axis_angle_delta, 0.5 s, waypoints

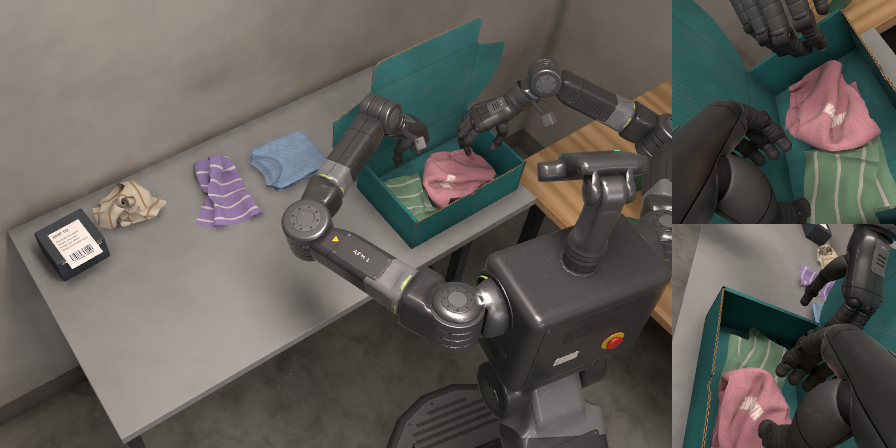R 470 -104 198, 1 5 -100, 21 98 5, 43, tips 15 18 124, 21 76 125, 4 76 125, -13 77 121, -28 78 109. L 524 53 177, -1 2 -100, -37 93 2, 48, tips 15 -16 124, 21 -78 125, 4 -78 125, -13 -79 122, -28 -81 110. Base. Camera -535 726 1560, 54 -26 -80, -38 -92 3

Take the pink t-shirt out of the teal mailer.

right position: -0.2 5.5 -6.8; rotation: 0.01 0.00 1.00 25.5; gripper: 4.4; thumb: 0.0 0.0 0.0; index: 0.0 0.1 0.0; middle: 0.0 0.0 0.0; ring: 0.0 0.0 0.0; little: 0.0 -0.1 0.0
left position: 4.0 -8.5 -4.9; rotation: 0.11 0.01 -0.99 13.1; gripper: 4.8; thumb: 0.0 0.0 0.0; index: 0.0 0.0 0.0; middle: 0.0 0.0 0.0; ring: 0.0 0.0 0.0; little: 0.0 0.0 0.0
base: 0.0 0.0 0.0
